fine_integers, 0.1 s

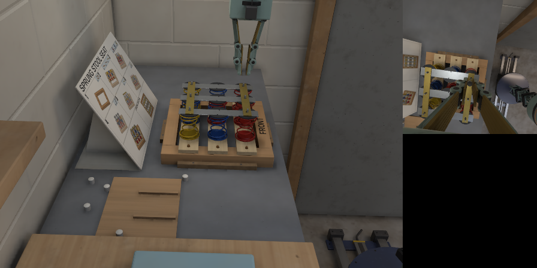R 577 -449 1059, 1 1 -100, -95 30 -1, 15. Base. Camera 1049 647 1575, -24 -80 -55, -96 28 2
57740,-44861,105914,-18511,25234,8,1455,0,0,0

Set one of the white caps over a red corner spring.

57354,-45195,104214,-18603,25343,18,0,-2,-6,0
